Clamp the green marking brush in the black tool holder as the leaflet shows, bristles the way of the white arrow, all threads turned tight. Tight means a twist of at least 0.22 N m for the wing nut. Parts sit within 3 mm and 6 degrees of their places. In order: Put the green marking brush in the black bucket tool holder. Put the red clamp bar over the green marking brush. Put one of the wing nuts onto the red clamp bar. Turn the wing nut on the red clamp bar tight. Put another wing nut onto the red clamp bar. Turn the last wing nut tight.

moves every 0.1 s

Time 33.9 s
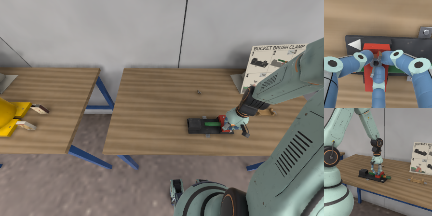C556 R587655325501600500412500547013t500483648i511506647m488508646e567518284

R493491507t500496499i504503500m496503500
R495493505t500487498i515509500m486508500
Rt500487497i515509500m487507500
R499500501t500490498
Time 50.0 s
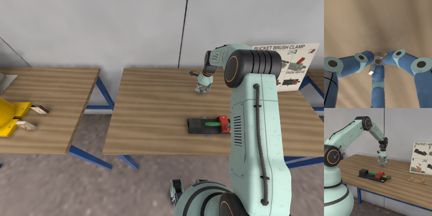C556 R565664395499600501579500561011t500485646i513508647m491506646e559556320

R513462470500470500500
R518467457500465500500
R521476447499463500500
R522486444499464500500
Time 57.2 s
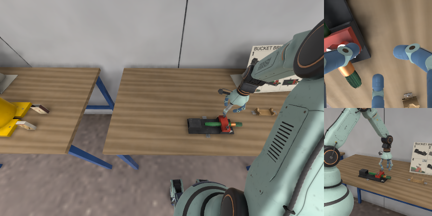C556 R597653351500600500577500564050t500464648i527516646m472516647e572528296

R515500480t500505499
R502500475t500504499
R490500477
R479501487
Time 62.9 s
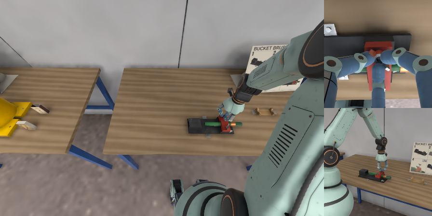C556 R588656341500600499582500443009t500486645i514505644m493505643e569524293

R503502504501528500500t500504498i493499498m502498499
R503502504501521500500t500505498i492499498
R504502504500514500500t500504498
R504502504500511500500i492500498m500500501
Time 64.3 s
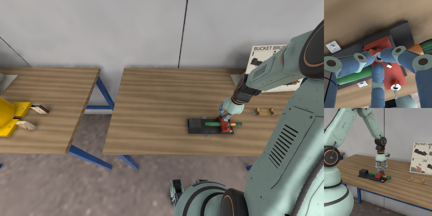C556 R587655341500600500558500418011t500486645i516503645m491505644e568523292

R502500502t500492501i504506501m490506502
R502499502t500484501i512510502m483510502
R502497502t500482501i513511502m484509502
R502492502t500483501i510509501
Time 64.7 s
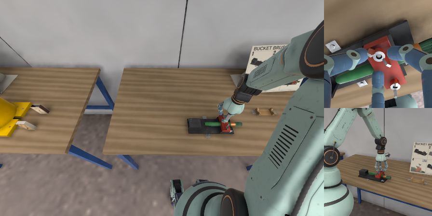C556 R587655341500600500557500418038t500472646i525511646m477513646e568523291

R500487500i504505500
R499479499t500499500
R499471499m499501500
R499463495
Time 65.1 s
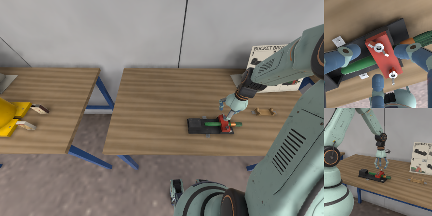C556 R587646341500600500557500418050t500466646i528516646m472516647e566519285

R498458491t500501500
R496459487
R495464486
R496474489
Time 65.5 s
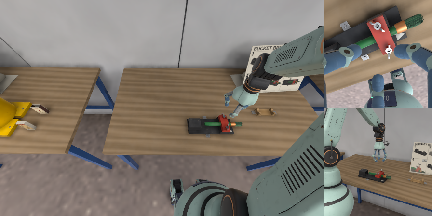C556 R586628336500600501557500418050t500467646i528516646m472517647e561511272

R498482494
R500491497
R500498499
hold
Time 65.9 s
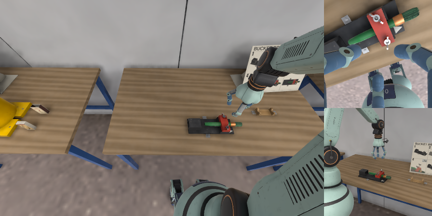C556 R585623334500600500557500418050t500467646i529516646m472517647e560509268

hold
hold
hold
hold
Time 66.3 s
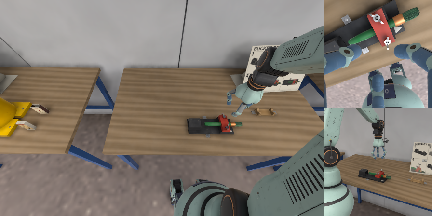C556 R585623334500600500557500418050t500467646i529516646m472517647e560509268

hold
hold
hold
hold
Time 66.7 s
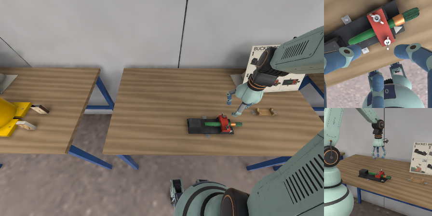C556 R585623334500600500557500418050t500467646i529516646m472517647e560509268

done
